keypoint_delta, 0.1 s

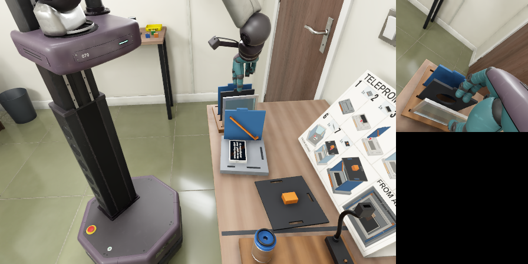R 122 393 735, 0 100 -2, 2 2 100, 37, tips 15 21 124, 24 73 125, 7 72 125, -9 40 66, -21 39 60. Base. Camera 592, -2 63 78, 100 4 0

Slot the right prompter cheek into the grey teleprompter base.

R494502567505499501498501492t500500500i499500500m500500500r500500500l500500500 B500500500
